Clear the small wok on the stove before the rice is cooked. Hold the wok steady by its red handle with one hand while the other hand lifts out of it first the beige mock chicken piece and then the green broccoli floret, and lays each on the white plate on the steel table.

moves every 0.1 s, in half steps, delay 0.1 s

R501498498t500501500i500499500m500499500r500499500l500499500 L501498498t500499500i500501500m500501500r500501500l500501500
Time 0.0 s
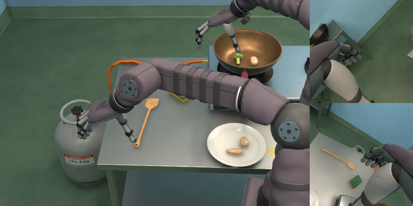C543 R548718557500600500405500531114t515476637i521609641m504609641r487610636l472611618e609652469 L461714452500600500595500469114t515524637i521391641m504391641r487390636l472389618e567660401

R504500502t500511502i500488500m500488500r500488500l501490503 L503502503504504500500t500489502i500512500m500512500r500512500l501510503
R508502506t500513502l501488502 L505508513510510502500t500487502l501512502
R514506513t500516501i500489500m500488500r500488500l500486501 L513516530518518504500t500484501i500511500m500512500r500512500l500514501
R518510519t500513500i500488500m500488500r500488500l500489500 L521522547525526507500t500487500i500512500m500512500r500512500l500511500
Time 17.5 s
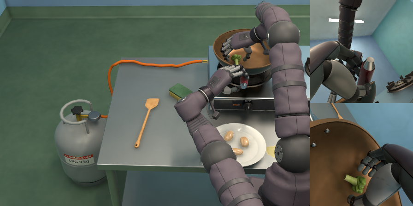C543 R576777618495594535401492507057t515506640i521578641m504578641r488579636l473581621e591686521 L572758556578541548468591475022t514475640i521438641m504438640r488444636l473441621e535730439

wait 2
Rt500506500i500494500m500495500r500495500l500496500
hold
Ri500494500m500495500r500495500l500496500
Ri500494500m500495500r500495500l500495500
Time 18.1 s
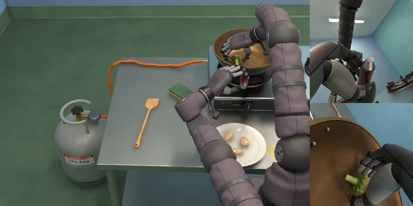C543 R576778618495594535401492507047t515511640i521572641m504573640r488574636l473578621e591687521 L572758556578541548468591475022t514475640i521438641m504438640r488444636l473441621e535730439

Ri500494500m500495500r500495500
Rt500501500i500494500m500495500r500495500l500495500
Rt500503500i500494500m500495500r500495500l500495500
Rt500504500i500494500m500495500r500495500l500495500
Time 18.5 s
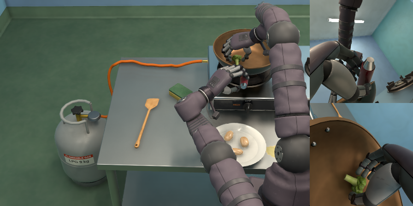C543 R576778618495594535401492507040t515512640i521565641m504567641r488569636l473573621e591687521 L572758556578541548468591475022t514475640i521438641m504438640r488444636l473441621e535730439

Rt500500499i500494500m500498500r500495500l500495500
Rt500504499i499498499m500500499r500493500l500492500
Rt501509499i499498498m500500499
Rm500499499
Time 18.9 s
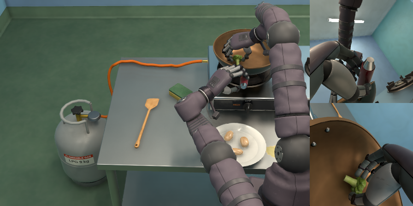C543 R576777618495594535401492507036t515512640i521561641m504565641r488561636l473565621e591687521 L572758556578541548468591475022t514475640i521438641m504438640r488444636l473441621e535730439

R502490496i500495499m500497500r500498500l500498500
R502474496
R500454496t500506499
R501434494
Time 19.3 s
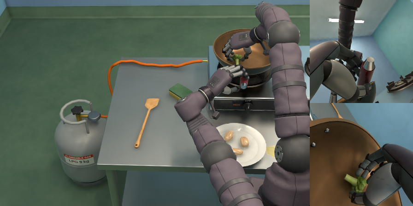C543 R576776618495594535401492507034t515514640i521562641m504564641r488557636l473560621e591685520 L572758556578541548468591475022t514475640i521438641m504438640r488444636l473441621e535730439

R500420489
R501410483
R499414482
R499426482
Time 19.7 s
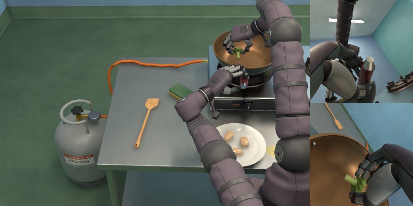C543 R576764617495594535401492507034t515514639i521562641m504564641r488557636l473560621e591679516 L572758556578541548468591475022t514475640i521438641m504438640r488444636l473441621e535730439

R499448487
hold
hold
hold
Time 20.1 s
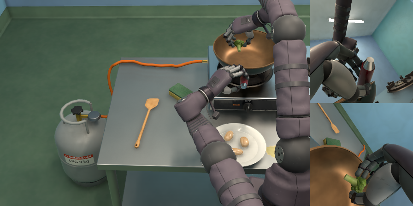C543 R576756615495594535401492507034t515514639i521562641m504564641r488557636l473560621e592676513 L572758556578541548468591475022t514475640i521438641m504438640r488444636l473441621e535730439

R501496498
hold
R502496495
R506488476502500496500
R511476455501502492500
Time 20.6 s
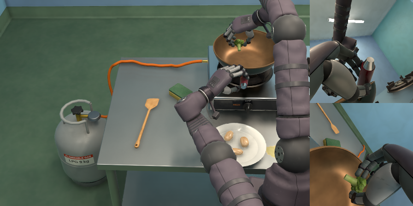C543 R576755614495594535401492507034t515514639i521562641m504564641r488557636l473560621e592676512 L572758556578541548468591475022t515475640i521438641m504438640r488444636l473441621e535730439

R516460424504502486500
R524450401506502483500
R531446382506502481500
R535448373507502479500 Lm501505499
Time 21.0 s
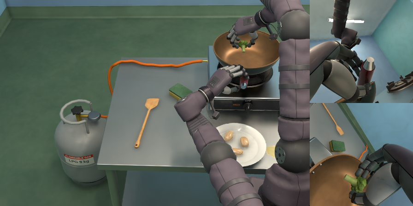C543 R580749601503593538400500508034t515514639i521562641m504564641r488557636l473560621e595663498 L572758556578541548468591475022t514475640i521438641m504438640r488444636l473441621e535730439

R540456367506502481500
R543466364506500483500
R548480364507498485500
R550494364508498488500t499507499m500497498
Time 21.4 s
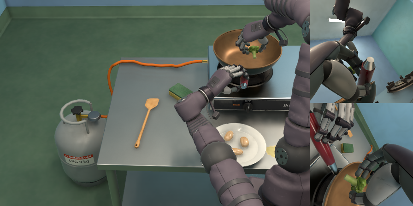C543 R586743583512591541401509509034t515514639i521562641m504564641r488557636l473560621e603655481 L572758556578541548468591475022t515475640i521438641m505438641r488444636l473441621e535730440

R553514368507496494500
R553534372505496498500
R550560382505494504500
R544580392504492511500
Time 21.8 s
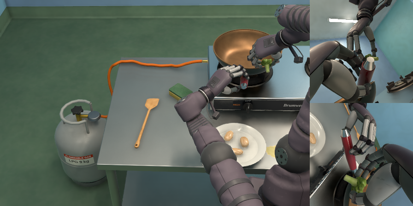C543 R595747560514588545401512507034t514514639i521561641m504564640r488557636l473560621e615651456 L572758556578540548468591475022t515475640i521438641m505438641r488444636l473441621e535731440

R532598409503492517500e570520476
R519608423503492519500
R504610438500492520500
R491608448498492519500
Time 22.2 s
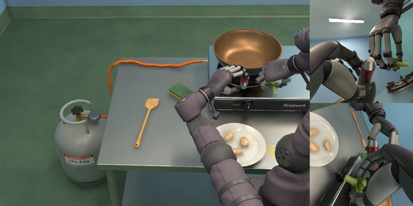C543 R599764547503588548400502503034t514514639i521561641m504564640r488557636l473560621e626655454 L572758556578541548468591475022t515475640i521438641m505438641r488444636l473441621e535730440

R470604454497494516500
R450600456495496515500
R427594457492500512500
R410588456491500509500
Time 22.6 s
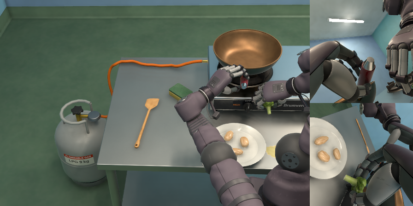C543 R593779541495588546400494500034t514514639i521561641m504564640r488557636l473560621e635660460 L572758556578541548468591475022t515475640i521438641m505438641r488444636l473441621e535730439

R396580458490502507500
R388572461489504504500
R384564466488504501500
R382560469489504500500
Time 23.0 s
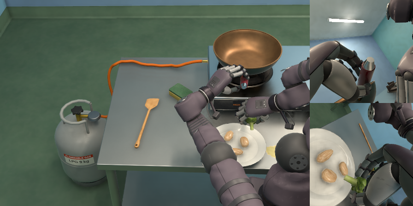C543 R577792535492591542400490502034t514514639i521561641m504564640r488557636l473560621e645670473 L572758556578541548468591475022t515475640i521438641m505438641r488444636l473441621e535730439

R385562473489504500500
R395564475492506499500e521622625
R417562480492504499500e517624608
R441558485e513612583
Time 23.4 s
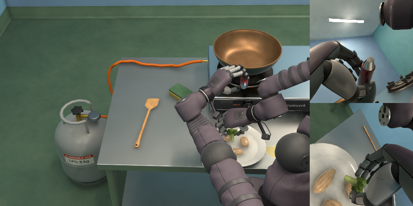C543 R557804530494593536401491506034t514514639i521561641m504564640r488557636l473560621e650690497 L572758556578541548468591475022t515475640i521438641m505438641r488444636l473441621e535730439

R466546489e509584554
R482534492
R492518494500500500500
R499508497
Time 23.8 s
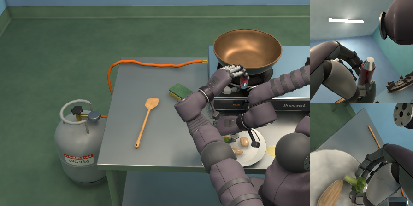C543 R553810529495594535401492506034t514514639i521561641m504564640r488557636l473560621e651701503 L572758556578541548468591475022t515475640i521438641m505438641r488444636l473441621e535730439

hold
hold
R501498498t501507500i500495498
hold
hold
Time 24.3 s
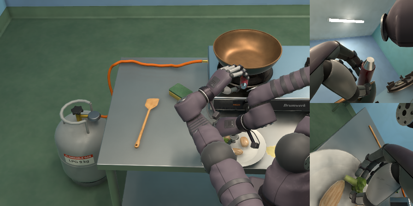C543 R553811529495594535401492506034t514514639i521561641m504564640r488557636l473560621e651702504 L572758556578541548468591475022t515475640i521438641m505438641r488444636l473441621e535730439

R500498500
hold
hold
hold
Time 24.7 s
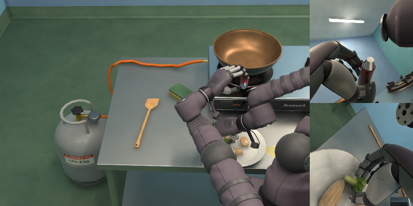C543 R553811529495594535401492506034t515514640i522561641m504564640r488557636l473560621e651702504 L572758556578541548468591475022t515475640i521438641m505438641r488444636l473441621e535730439

R501496498t500505499i499497499m500499500 L499498497t501488497i500507498m500504498
Rt500502500i500499500 L498496495t500496499i500502499m500501499
R501494498t500499500i500501500m500501500r500501500l500501500 L493494492t500501500i500499500m500499500r500499500l500499500
R501492498t500497500i500503500m500503500r500504500l500504500 L486490487t500503500i500497500m500497500r500496500l500496500
R501480498t500495500i500505500m500505500r500506500l500506500 L477486483t500504500i500495500m500495500r500494500l500494500
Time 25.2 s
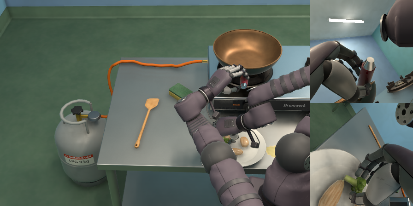C543 R553811529495594535401492506036t515513640i522562641m504564640r488557636l473560621e651702504 L572758556578541548468591475025t515477640i521437641m504437641r488444636l473441621e535730439

R502464496t500489499i500516499m500513500r500514500l500517500 L470482478t500518500i500484500m500485500r500480500l500484500
R502446495t500493500i500514500l500514500 L461478474t500524500i500479500m500483500r500475500l500477500
R505430494t500498500r500513500l500511500 L457476470t500518500i500485500m500485500
R506414487t500502500r500508500l500506499 L451472467r500490499l500488499
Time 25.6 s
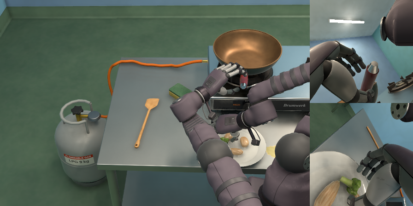C543 R553805529495594535401492506060t515503640i521578641m504578640r488572636l473577621e648691500 L567755552578540548468591475065t515498640i521417641m504420641r488419636l473419621e531724437

R508406482 L453474468r500497500
R509416480 L460476471
R506434481 L470482478
R504460486 L482488486
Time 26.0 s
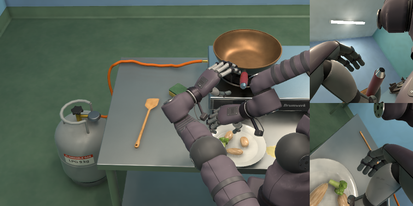C543 R554792527495594535401492506058t515505640i521578641m504578640r488579636l473582620e641675489 L560752548578540548468591475073t515502640i521414641m504415641r487414636l473411620e527719435

R501478492
hold
hold
hold
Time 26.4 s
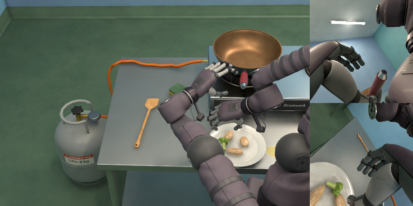C543 R555787526495594535401492506058t515505640i521578641m504578640r488579636l473582620e636668483 L558751547578541548468591475073t514502640i521414641m504415641r487414636l473411620e526718434

hold
hold
hold
hold
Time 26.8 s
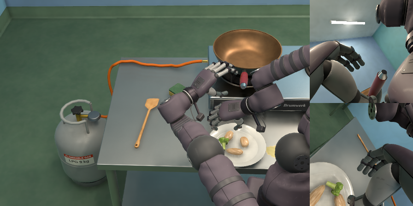C543 R555787526495594535401492506058t515505640i521578641m504578640r488579636l473582620e636668483 L558751547578541548468591475073t514502640i521414641m504415641r487414636l473411620e526717434

hold
hold
hold
hold
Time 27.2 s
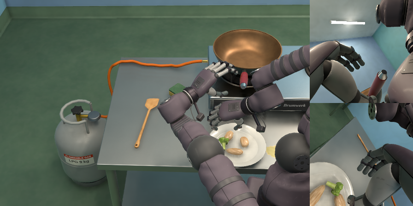C543 R555787526495594535401492506058t515505640i521578641m504578640r488579636l473582620e636668483 L558751547578541548468591475073t514502640i521414641m504415641r487414636l473411620e526717434

done
